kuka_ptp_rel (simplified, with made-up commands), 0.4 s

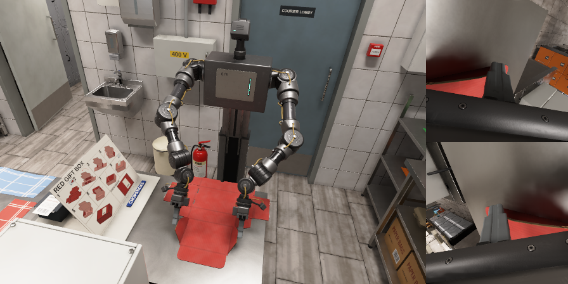R joints 75 9 -114 51 -29 -27 40, 770 -142 949, 69 0 -73, -73 -1 -69, 0. L joints 61 13 -80 52 -27 -41 8, 768 150 949, 69 2 -73, 73 1 69, 0. Torso joints 905. Base. Camera 1517 159 1930, -81 -16 -57, -21 98 4

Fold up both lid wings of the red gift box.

R: PTP_REL {A1 -2.81, A2 0.36, A3 1.39, A4 -2.80, A5 7.58, A6 8.08, A7 -1.99}
L: PTP_REL {A1 -2.29, A2 -6.72, A3 -2.57, A4 -12.65, A5 6.00, A6 5.77, A7 -3.27}
L: GRIP(1.3)
SET_torso({t1 -0.9})
SET_base({forward -0.3, left 0.0, turn_left 0.12})
